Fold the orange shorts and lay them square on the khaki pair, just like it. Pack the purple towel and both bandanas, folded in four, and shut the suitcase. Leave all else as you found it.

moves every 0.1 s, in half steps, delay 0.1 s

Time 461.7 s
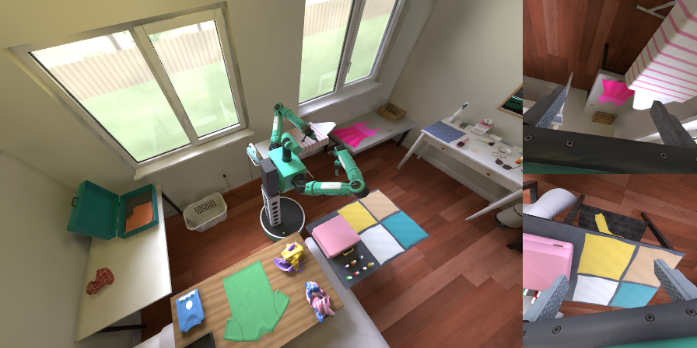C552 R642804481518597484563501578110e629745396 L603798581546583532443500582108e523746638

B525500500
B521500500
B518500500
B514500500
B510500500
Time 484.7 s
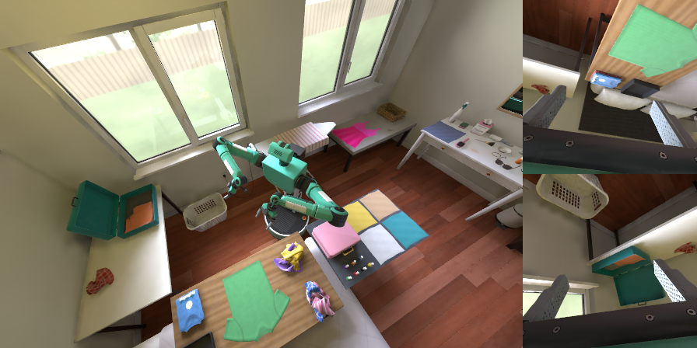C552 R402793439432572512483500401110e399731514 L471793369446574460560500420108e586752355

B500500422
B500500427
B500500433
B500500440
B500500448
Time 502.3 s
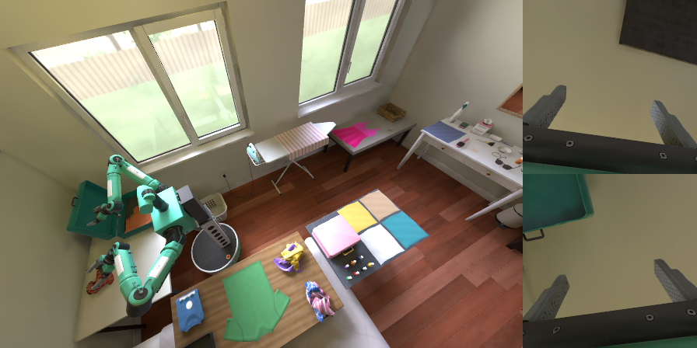C552 R165769378406526477523500403110e192731478 L232769279434526429574501432108e334745257

B500500548
B500500551
B500500555
B500500558
B500500560
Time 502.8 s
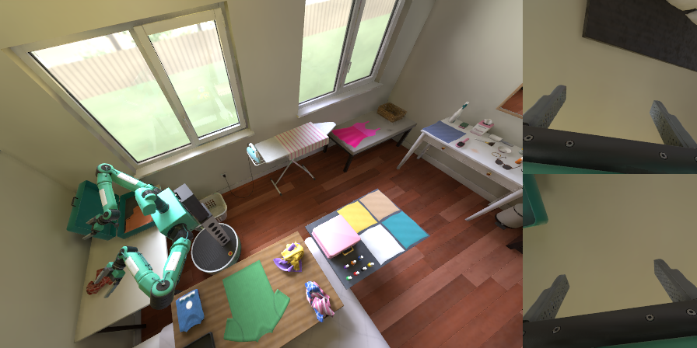C552 R172769353412526460541500409110e181731457 L256769268449526418585501447108e360745264

B500500564
B500500566
B500500569
B500500572
B500500574
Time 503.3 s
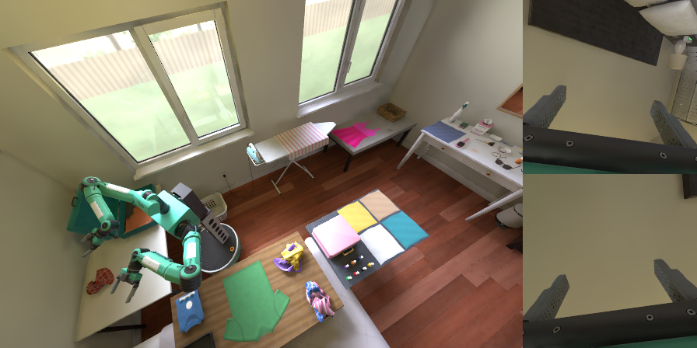C552 R188769322424526441562500421110e172731426 L290769259470526408595501469108e391745280

B500500575
B500500578
B500500580
B500500582
B500500584
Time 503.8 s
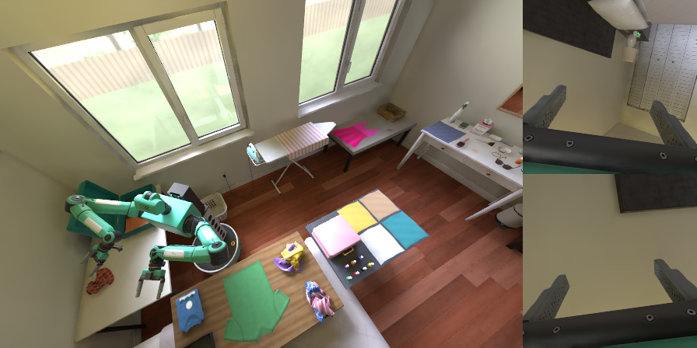C552 R213769295441526423579500439110e171731388 L326769260494526404600501493108e422745308

B500500585
B500500586
B500500587
B500500589
B500500590
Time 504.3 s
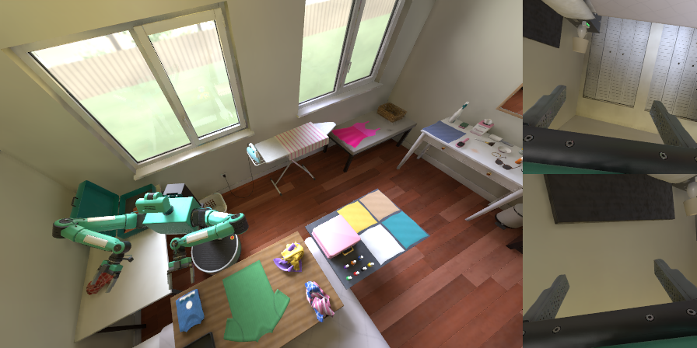C552 R250769271468526409594500466110e182730346 L370769273523526406597501524108e446745348

B500500591
B500500590
B500500591
B500500591
B500500592
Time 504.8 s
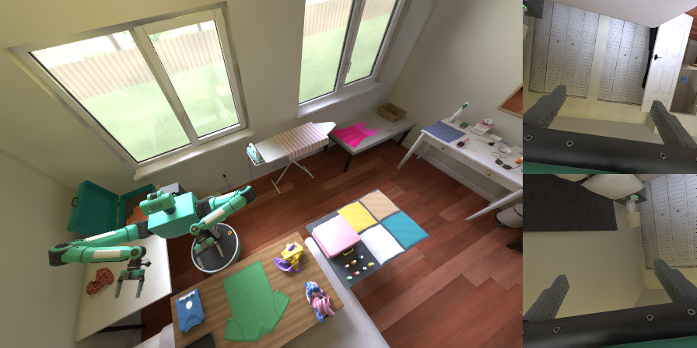C552 R297769260499526403600500499110e207730309 L409769300553526419584501555108e456745397

B500500591
B500500590
B500500591
B500500590
B500500589
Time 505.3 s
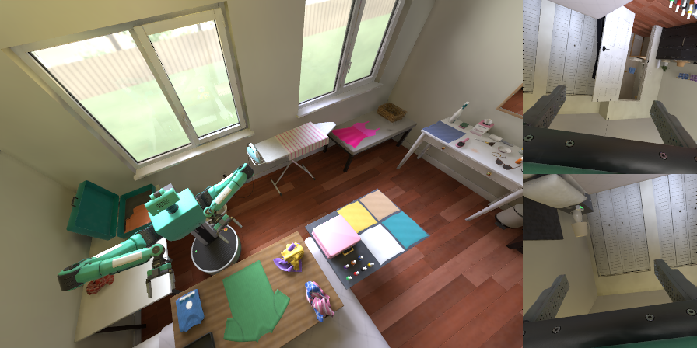C552 R349769266534526410594500535110e244730281 L439769344578526444558501581108e450745446

B500500588
B500500587
B500500586
B500500585
B500500582
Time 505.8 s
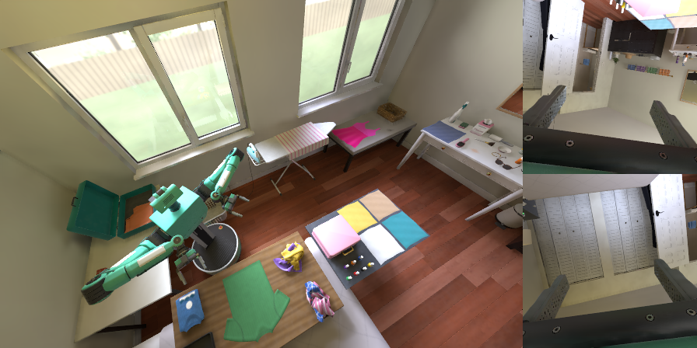C552 R390769286561526425578500563110e286730268 L451769388592526471530501595108e429745489

B500500581
B500500579
B500500578
B500500575
B500500573
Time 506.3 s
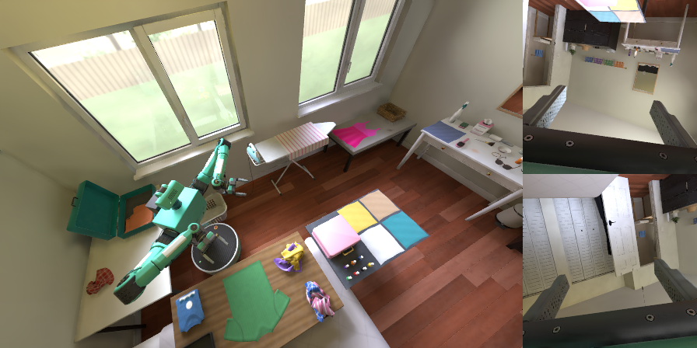C552 R420769315580526445557500582110e326730268 L449769431596526499501501600108e399745521

B500500570
B500500568
B500500565
B500500563
B500500560
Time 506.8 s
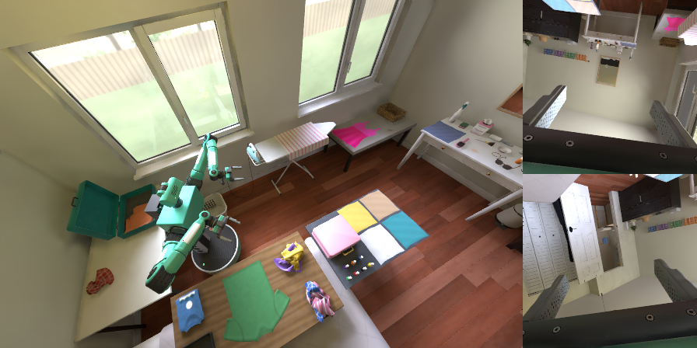C552 R439769346591526467534500594110e360730277 L438769465594526523476501597108e366745540

B500500556
B500500553
B500500550
B500500546
B500500543
